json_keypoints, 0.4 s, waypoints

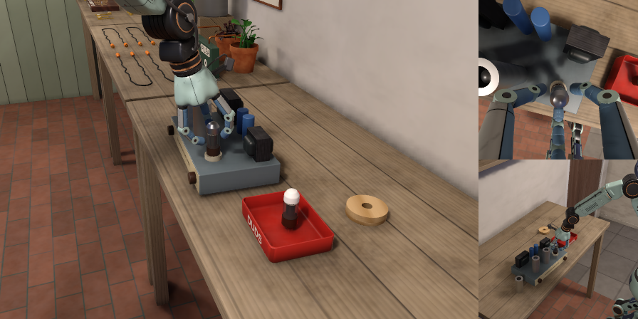R 501 192 118, 32 5 -95, -26 -96 -14, 41, tips 0 -29 146, 25 15 146, -24 14 146. Base. Camera 206 -589 502, 37 80 -47, 91 -41 2
{"arm": {"points": [463.3, 186.5, 232.0, 509.2, 221.7, 122.5, 493.1, 163.0, 114.1], "thumb": [0.0, -29.1, 145.7], "index": [25.2, 14.8, 146.0], "middle": [-23.9, 14.4, 146.0]}, "base": [0.0, 0.0, 0.000]}

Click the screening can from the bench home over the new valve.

{"arm": {"points": [463.1, 190.6, 261.1, 510.2, 231.9, 152.3, 491.6, 161.7, 142.3], "thumb": [0.0, -35.1, 146.2], "index": [30.4, 17.3, 146.2], "middle": [-29.9, 17.3, 146.4]}, "base": [-0.1, 0.0, 0.000]}
